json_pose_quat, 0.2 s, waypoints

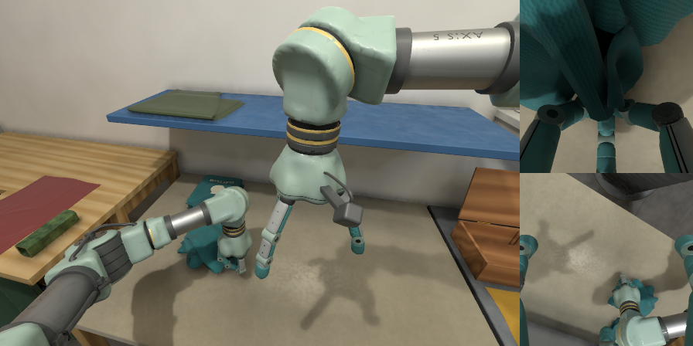R 382 30 347, 0 0 -100, 0 100 0, 142, tips 0 -82 147, 71 41 147, -71 41 147. L 541 202 12, 1 0 -100, 94 -34 1, 0, tips 0 10 144, 6 -5 142, -5 -3 142. Base. Head 14 32. Camera 113 23 618, 82 21 -53, 25 -97 0
{"right": {"position": [0.382, 0.030, 0.347], "rotation": [0.001, 0.000, -1.000, 0.001], "gripper": 0.142, "thumb": [0.000, -0.082, 0.147], "index": [0.071, 0.041, 0.147], "middle": [-0.071, 0.041, 0.147]}, "left": {"position": [0.541, 0.202, 0.012], "rotation": [0.002, 0.817, 0.576, 0.003], "gripper": 0.000, "thumb": [0.000, 0.010, 0.144], "index": [0.006, -0.005, 0.142], "middle": [-0.005, -0.003, 0.142]}, "base": [0.000, 0.000, 0.000], "head": [0.251, 0.551]}

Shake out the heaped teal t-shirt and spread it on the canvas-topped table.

{"right": {"rotation": [0.000, 0.000, -1.000, 0.001]}, "left": {"position": [0.540, 0.202, 0.013], "rotation": [0.000, 0.817, 0.576, 0.001], "gripper": 0.013, "thumb": [0.000, -0.009, 0.133], "index": [-0.015, 0.009, 0.125], "middle": [0.015, 0.009, 0.125]}}
